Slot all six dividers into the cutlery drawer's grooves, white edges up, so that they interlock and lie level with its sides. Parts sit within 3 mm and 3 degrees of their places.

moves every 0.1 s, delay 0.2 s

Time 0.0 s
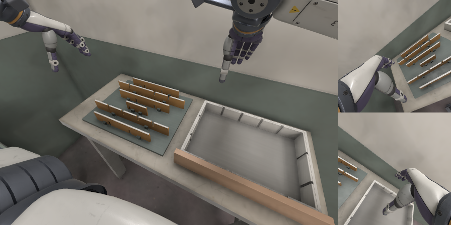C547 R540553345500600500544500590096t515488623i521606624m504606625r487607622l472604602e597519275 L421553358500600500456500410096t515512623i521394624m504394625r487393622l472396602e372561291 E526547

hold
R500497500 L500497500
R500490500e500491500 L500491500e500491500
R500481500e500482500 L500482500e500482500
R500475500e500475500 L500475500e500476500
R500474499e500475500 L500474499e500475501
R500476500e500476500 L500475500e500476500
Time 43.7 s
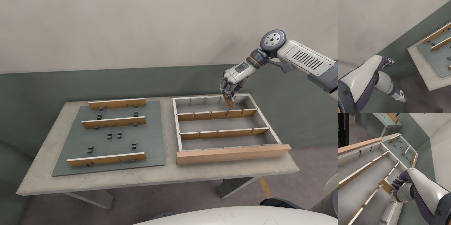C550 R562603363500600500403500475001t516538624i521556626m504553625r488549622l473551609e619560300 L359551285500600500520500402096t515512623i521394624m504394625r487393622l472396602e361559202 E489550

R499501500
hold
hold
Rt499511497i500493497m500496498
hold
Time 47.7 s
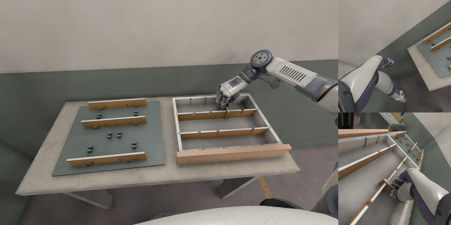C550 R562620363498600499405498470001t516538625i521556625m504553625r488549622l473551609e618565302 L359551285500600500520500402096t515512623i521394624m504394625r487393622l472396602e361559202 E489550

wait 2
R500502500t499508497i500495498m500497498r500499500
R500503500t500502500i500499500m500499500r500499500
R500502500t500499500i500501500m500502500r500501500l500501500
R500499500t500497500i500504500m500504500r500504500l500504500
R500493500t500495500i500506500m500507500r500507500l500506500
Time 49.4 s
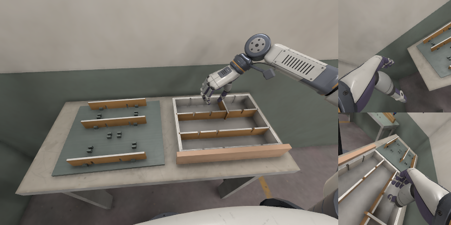C550 R537601350499600500402499482032t516523624i521570625m504570625r488570621l473572609e618559302 L359551285500600500520500402096t515512623i521394624m504394625r487393622l472396602e361559202 E489550

R436500467500518501500
R436500468500520501500e478497523
R436500468499522501500
R435500468499524500500
R435500467500526500500
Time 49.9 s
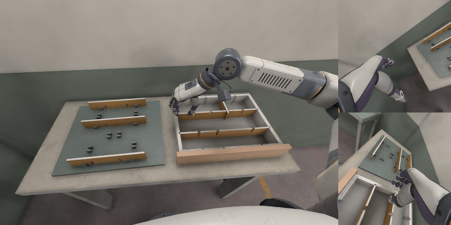C550 R505601334500600500401500514032t516523624i521570625m504570625r488570621l472572609e608559312 L359551285500600500520500402096t515512623i521394624m504394625r487393622l472396602e361559202 E489550

R435500468500529500500
R436499468500531501500
R438499469500532501500
R439500470500533500500
R441500471500533500500
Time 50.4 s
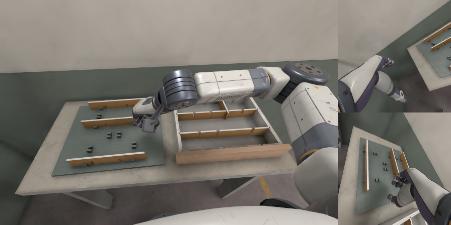C550 R473601317500600499419500558032t516523624i521570625m504570625r488570621l473572609e573560330 L359551285500600500520500402096t515512623i521394624m504394625r487393622l472396602e361559202 E489550

R444500472500533500500e398497497
R449502474501531500500e410489489
R455505477501528500500e421478482
R466511481501523500500e439479481
R477516487500516500500e461491485
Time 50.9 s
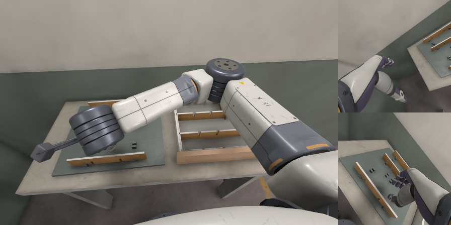C550 R445602303500600500464500593032t516523624i521570625m504570625r488570621l473572609e526557328 L359551285500600500520500402096t515512623i521394624m504394625r487393622l472396602e361559202 E489550

R488516494500509500500
R495512499
R500506500
R501503500
hold
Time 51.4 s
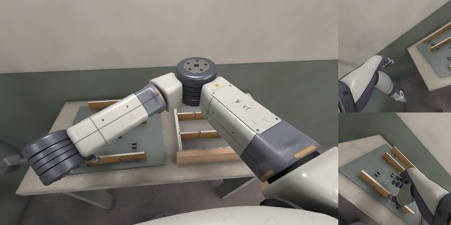C550 R440608301500600501475500597032t516523624i521570625m504570625r488570621l473572609e515556324 L359551285500600500520500402096t515512623i521394624m504394625r487393622l472396602e361559202 E489550

R500501500
hold
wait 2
R499507500t499504500i500495500m500495500r500496500l500495500
R499514500
R500521500t500504500i500495500m500495500r500496500l500495500e503519500
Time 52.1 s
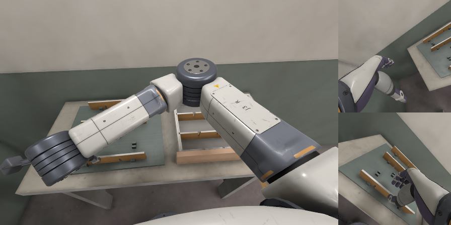C550 R440610301500600501475500597028t515525624i521568625m504568625r488569621l472570609e515556324 L359551285500600500520500402096t515512623i521394624m504394625r487393622l472396602e361559202 E489550

R500522501t500504500i500495500m500495500r500496500l500495500e503527498
R500519501i500495500m500495500r500496500l500495500e504527498
R500513500t500503500i500495500m500495500r500496500l500495500e503520498
R500507500t500503500i500495500m500495500r500496500l500495500e502515498
R500503500t500504500i500495500m500495500r500496500l500495500e502510499
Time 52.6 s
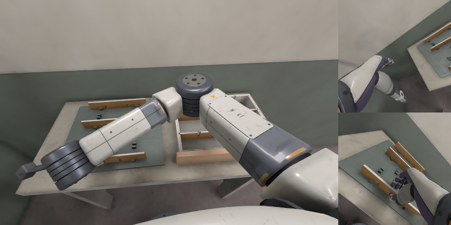C550 R440618301500600500475500597017t515529624i521561626m504561625r488563621l472563609e516567323 L359551285500600500520500402096t515512623i521394624m504394625r487393622l472396602e361559202 E489550

Rt500504500i500494500m500495500r500496500l500495500e501506499
Rt500504500i500494500m500495500r500495500l500495500
Rt500504500i500494500m500495500r500495500l500495500
Rt500504500m500496500r500495500l500496500
Rt500502500i499497499m500500499r500491500l500494500
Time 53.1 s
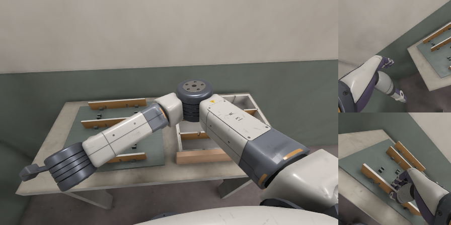C550 R440619301500600500475500597005t515534624i521554626m504553625r488556621l472555609e516570322 L359551285500600500520500402096t515512623i521394624m504394625r487393622l472396602e361559202 E489550

Rt500506498i499495498m500500499
Rt501510497i499493497m500499499
Rt501511496m500498499
Rt501512496i499491497m500497499
R500496499r500498499l500499500
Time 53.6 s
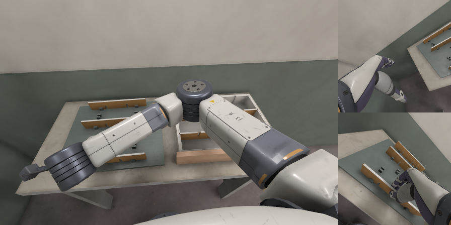C550 R440619301500600501475500597002t515536624i521553626m504552625r487549622l472550609e516570322 L359551285500600500520500402096t515512623i521394624m504394625r487393622l472396602e361559202 E489550

R500490500
R500478500r501497499
R500464500e499474505
R505456502500495500500e506451510
R515456506500486500500e526448517
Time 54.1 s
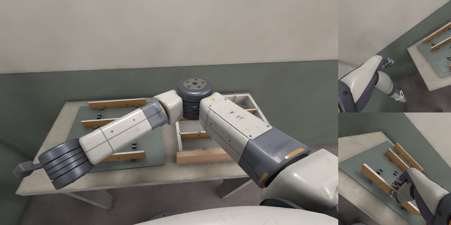C550 R440609301500600500475500597002t515536624i520553626m504551625r488548622l472549609e516565323 L359551285500600500520500402096t515512623i521394624m504394625r487393622l472396602e361559202 E489550

R527466511499477500500e549470521
R535483515499471500500
R539495518500468500500
R540500518500467500500
R542500518500467500500
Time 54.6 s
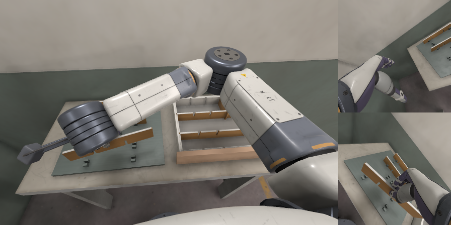C550 R453598307500600500440500580002t515536624i520553626m504551625r488548622l472549609e539552332 L359551285500600500520500402096t515512623i521394624m504394625r487393622l472396602e361559202 E489550

R545501518500467500500
R549501520500468500500e585500487
R552501523499468499500
R555499525500468500500
R558499526500469500500
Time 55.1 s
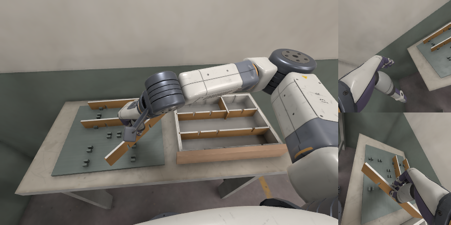C550 R476597316500600500407500536002t515536624i520553626m504551625r488548622l472549609e580552329 L359550285500600500520500402096t515512623i521394624m504394625r487393622l472396602e361558202 E489550

R562500527500471500500
R565500528500473500500
R564501528500477500500e542502467
R563501527500481500500
R555503523500486499500
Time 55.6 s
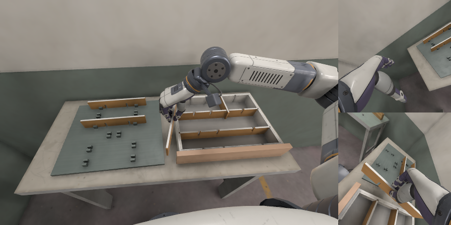C550 R507597330499600500401499489002t515536624i520553626m504551625r488548622l472549609e609555312 L359550285500600500520500402096t515512623i521394624m504394625r487393622l472396602e361558202 E489550

R543509518500491499500
R527512512500495499500
R514512506
R505508502500499499500
R501505500t499511497i500491497
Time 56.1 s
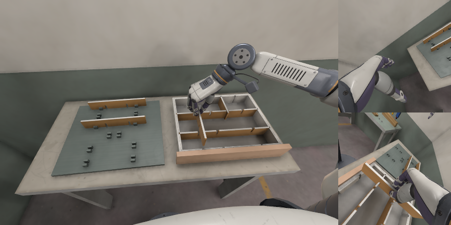C550 R526601338499600500403499475002t515536624i520553626m504551625r488548622l472549609e617557304 L359551285500600500520500402096t515512623i521394624m504394625r487393622l472396602e361559202 E489550

R499502500
R499501500
hold
R500500500
hold
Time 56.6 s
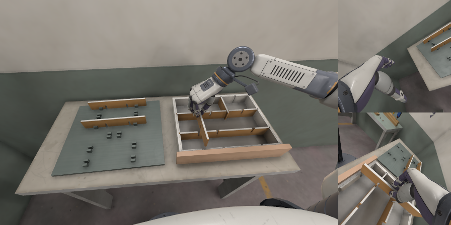C550 R526603338500600500403500475002t515535625i521553626m504551625r488548622l472549609e617558304 L359551285500600500520500402096t515512623i521394624m504394625r487393622l472396602e361559202 E489550

hold
R500502500
R499505500500501501500
R499506500
R500505500501501501500
R500504500501501501500
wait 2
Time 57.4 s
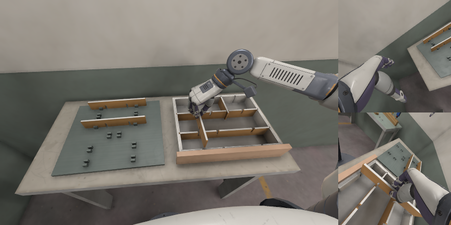C550 R526605338499600501403499476002t515535625i521553626m504551625r488548622l472549609e617559303 L359551285500600500520500402096t515512623i521394624m504394625r487393622l472396602e361559202 E489550

R500500500
Rt500512496i499492497m500499500r500498499
R500501500
hold
hold
hold
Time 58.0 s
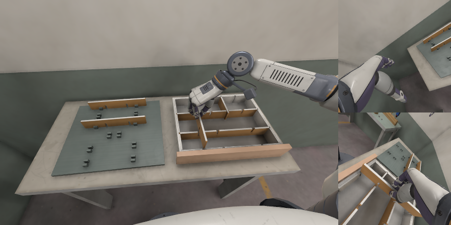C550 R526606338498600501403498476002t515536624i521553626m504551625r487548622l472549609e618559303 L359551285500600500520500402096t515512623i521394624m504394625r487393622l472396602e361559202 E489550

R500501500
R500503500
R500505500
R500506500
R500506500
R500506500
